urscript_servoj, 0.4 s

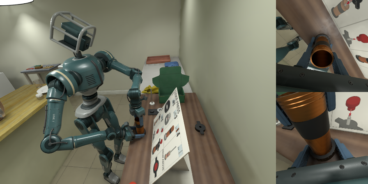R joints 18 47 -57 104 -143 11 6, 456 -96 16, 60 67 -43, 74 -67 -1, 67. L joints 71 -5 -79 69 -112 94 127, 458 -94 112, 0 -1 -100, 84 -55 0, 52. Torso joints 489. Base. Camera 771 -648 698, -40 77 -50, 91 39 -13
servoj([0.3227, 0.8159, -0.9997, 1.8068, -2.5029, 0.2000, 0.0961]) # right
rq_move(99) # right
servoj([1.2363, -0.0803, -1.3844, 1.1991, -1.9553, 1.6323, 2.2242]) # left
rq_move(134) # left
set_torso([0.489])
set_base([0.000, 0.000, 0.0000])

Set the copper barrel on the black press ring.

servoj([0.3270, 0.8180, -1.0030, 1.8078, -2.4985, 0.2034, 0.0967]) # right
rq_move(123) # right
servoj([1.2947, -0.0754, -1.4712, 1.1917, -1.8682, 1.5714, 1.2851]) # left
rq_move(148) # left
set_base([0.000, 0.000, -0.0001])
